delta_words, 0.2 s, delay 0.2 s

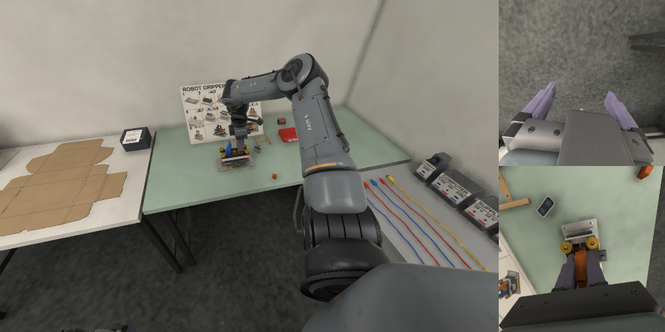R -43 548 701, 0 100 1, 23 1 -97, 22. L -321 670 1, 0 100 0, 10 0 99, 94. Base. Head -84 44. Camera 1445, 0 69 72, 100 0 0

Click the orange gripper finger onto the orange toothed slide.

R down 8 tipaway 0 close 22 B500500500
